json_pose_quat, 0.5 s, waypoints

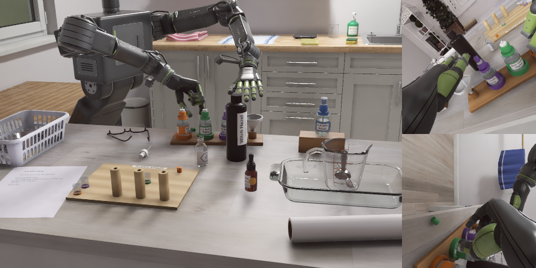R 462 -90 75, 55 -26 -79, 45 89 2, 13, tips 15 27 124, 15 67 125, 7 43 74, -10 40 66, -21 39 59. L 600 -9 92, 16 -27 -95, -46 83 -31, 29, tips 56 -104 74, 27 -143 97, 5 -153 102, -17 -145 97, -40 -122 85. Base. Camera 1344 -1301 512, -55 77 -32, 82 57 -3
{"right": {"position": [0.462, -0.090, 0.075], "rotation": [0.317, 0.221, 0.920, -0.067], "gripper": 0.013, "thumb": [0.015, 0.027, 0.124], "index": [0.015, 0.067, 0.125], "middle": [0.007, 0.043, 0.074], "ring": [-0.010, 0.040, 0.066], "little": [-0.021, 0.039, 0.059]}, "left": {"position": [0.600, -0.009, 0.092], "rotation": [0.043, -0.249, 0.956, -0.151], "gripper": 0.029, "thumb": [0.056, -0.104, 0.074], "index": [0.027, -0.143, 0.097], "middle": [0.005, -0.153, 0.102], "ring": [-0.017, -0.145, 0.097], "little": [-0.040, -0.122, 0.085]}, "base": [0.000, 0.000, 0.000]}

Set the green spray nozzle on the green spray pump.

{"right": {"position": [0.437, -0.073, 0.043], "rotation": [0.412, 0.167, 0.892, -0.079], "thumb": [0.015, 0.028, 0.124], "index": [0.015, 0.066, 0.125], "middle": [0.007, 0.044, 0.074], "little": [-0.021, 0.039, 0.060]}, "left": {"gripper": 0.030, "thumb": [0.056, -0.103, 0.074], "index": [0.026, -0.143, 0.097], "middle": [0.004, -0.153, 0.102], "ring": [-0.017, -0.144, 0.098]}}
